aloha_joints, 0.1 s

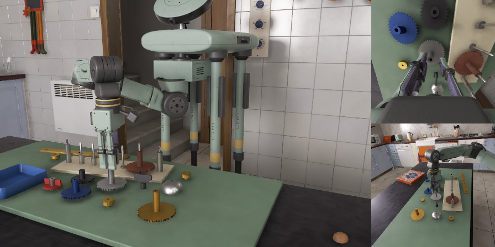R joints 31 111 -83 95 -69 95 -46, 709 167 93, 0 0 -100, -93 -36 0, 29. Torso joints 496. Base. Camera 1258 811 395, -79 -57 -24, -58 81 0
[0.550, 1.930, -1.446, 1.653, -1.201, 1.656, -0.796, 0.24, 0.496, 0.000, 0.000, 0.000]

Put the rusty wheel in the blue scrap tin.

[0.589, 1.988, -1.367, 1.700, -1.128, 1.702, -0.754, 0.24, 0.496, 0.000, 0.000, 0.000]
